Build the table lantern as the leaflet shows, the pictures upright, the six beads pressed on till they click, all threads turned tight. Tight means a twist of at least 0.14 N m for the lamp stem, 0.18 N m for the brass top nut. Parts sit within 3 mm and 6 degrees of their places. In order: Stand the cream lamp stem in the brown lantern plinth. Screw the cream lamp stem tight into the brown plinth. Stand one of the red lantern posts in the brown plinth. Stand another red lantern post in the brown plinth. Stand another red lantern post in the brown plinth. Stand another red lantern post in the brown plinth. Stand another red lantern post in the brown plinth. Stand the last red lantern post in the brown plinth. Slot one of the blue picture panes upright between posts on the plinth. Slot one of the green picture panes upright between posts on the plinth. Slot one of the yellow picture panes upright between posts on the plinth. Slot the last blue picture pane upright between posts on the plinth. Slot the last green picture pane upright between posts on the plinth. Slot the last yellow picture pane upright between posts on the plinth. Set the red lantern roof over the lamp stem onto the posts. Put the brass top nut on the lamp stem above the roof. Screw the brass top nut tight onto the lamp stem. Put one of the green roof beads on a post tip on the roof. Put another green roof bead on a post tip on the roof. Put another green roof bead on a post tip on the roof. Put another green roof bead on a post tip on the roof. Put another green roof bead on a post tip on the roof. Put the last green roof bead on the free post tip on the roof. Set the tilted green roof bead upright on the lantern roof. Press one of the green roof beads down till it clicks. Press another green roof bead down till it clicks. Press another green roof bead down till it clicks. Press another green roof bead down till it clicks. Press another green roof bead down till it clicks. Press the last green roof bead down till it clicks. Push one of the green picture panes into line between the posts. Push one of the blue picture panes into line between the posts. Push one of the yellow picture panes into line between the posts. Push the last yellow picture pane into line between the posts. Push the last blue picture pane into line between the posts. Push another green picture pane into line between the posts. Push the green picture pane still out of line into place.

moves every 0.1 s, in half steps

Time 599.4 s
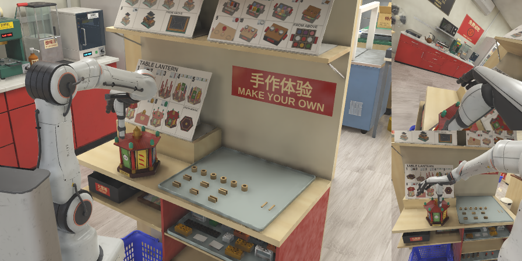C523 R424650628476594524458468585137t522485675i530646678m505649678r483647673l461640650e414573498

R502476498m500501500l500508496
R500452498l500504498
R500424498l500502499
R500404498
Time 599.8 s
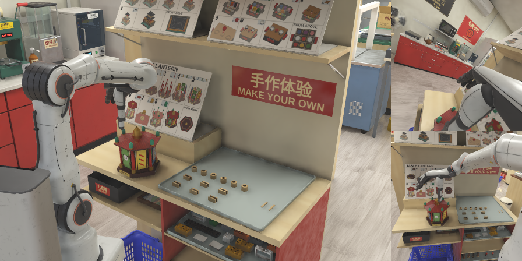C523 R424638627476594524458468585137t522484675i530649677m505649678r483650673l460647646e413573496

R500394498
R502400500498502500500
R509426506490506500500
R516462511484512501500
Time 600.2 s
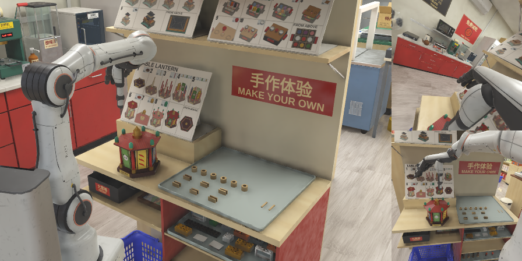C523 R425619628478595520461473588137t522484675i530649677m505649678r483650673l460647646e413573495

R521502516477516502500
R523526517473518503500
R527542517471520503500
R529546518469520502500
